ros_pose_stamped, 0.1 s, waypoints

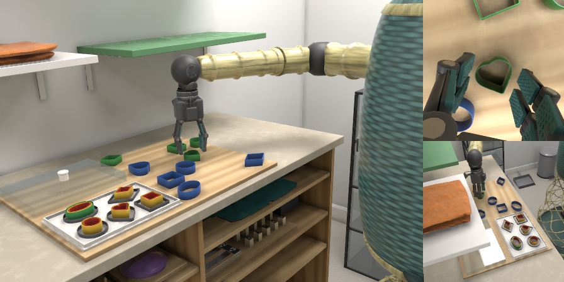R 727 -182 56, -1 0 -100, -71 -71 1, 59. Camera 46 834 469, 49 -82 -31, -86 -50 -4
pose: {position: {x: 0.7272, y: -0.1823, z: 0.0564}, orientation: {x: 0.924, y: -0.383, z: -0.003, w: 0.002}}
gripper: {position: 0.0589}

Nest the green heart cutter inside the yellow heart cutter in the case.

pose: {position: {x: 0.7274, y: -0.1817, z: 0.0409}, orientation: {x: 0.924, y: -0.383, z: -0.004, w: 0.001}}
